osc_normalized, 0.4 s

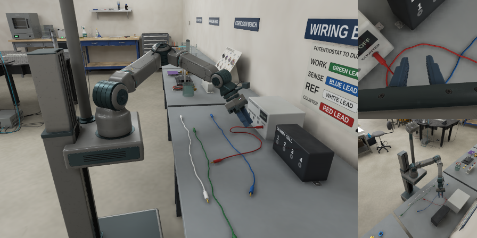R 625 -107 948, 42 -46 -78, -74 -67 -1, 30. Base. Camera 140 -969 1375, 19 90 -40, 98 -21 -1

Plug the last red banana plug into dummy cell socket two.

[-0.129, -0.106, -0.004, 0.001, -0.002, -0.473, 0.46, 0.000, 0.000, 0.000]
